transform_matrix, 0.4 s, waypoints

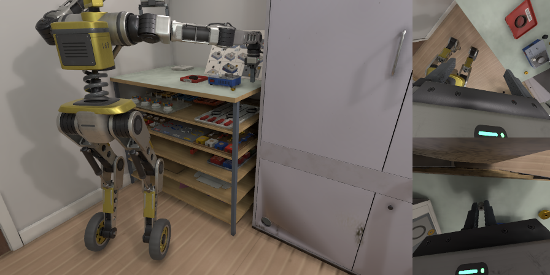R 406 -628 878, 0 0 -100, -98 18 0, 14. L 321 -142 1166, 0 0 -100, 20 -98 0, 110. Base. Camera -974 -631 1156, 90 17 -41, 18 -98 -3
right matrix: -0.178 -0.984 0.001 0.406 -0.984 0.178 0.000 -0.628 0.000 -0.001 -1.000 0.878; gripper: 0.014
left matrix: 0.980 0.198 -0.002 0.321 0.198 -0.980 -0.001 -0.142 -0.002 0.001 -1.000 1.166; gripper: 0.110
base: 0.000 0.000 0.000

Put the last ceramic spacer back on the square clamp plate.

right matrix: 0.124 -0.992 0.000 0.407 -0.992 -0.124 0.003 -0.589 -0.002 0.000 -1.000 0.946; gripper: 0.000
left matrix: 0.980 0.198 -0.001 0.320 0.198 -0.980 -0.001 -0.142 -0.002 0.001 -1.000 1.166
